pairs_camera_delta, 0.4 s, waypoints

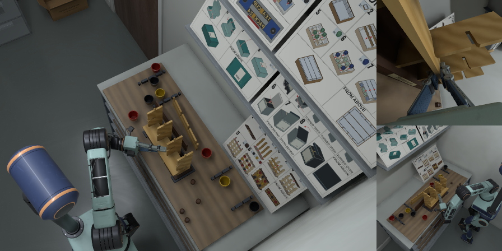R -124 117 1747, 99 14 2, 8 -43 -90, 7. Base. Camera 1744, 7 -42 -90

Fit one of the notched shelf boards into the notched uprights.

position x=+21 y=-11 z=+6 rotation rx=+0.1 ry=+0.0 rz=+0.0 grip=-7 | base forward=+0 left=+0 turn_left=+0.0
